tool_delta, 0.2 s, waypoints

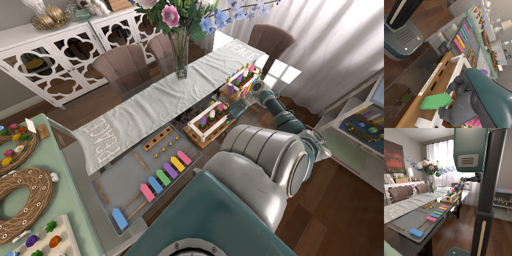R 230 643 442, -17 94 29, -73 7 -67, 18, tips 15 24 124, 15 69 126, 6 44 65, -10 43 58, -21 41 53. Base. Head -46 60. Camera 755, 0 87 49, 100 0 0

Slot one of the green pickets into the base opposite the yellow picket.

R502491506490500504486t501507499i501493499m500500500r500500500l500500500 B500500500 E502500
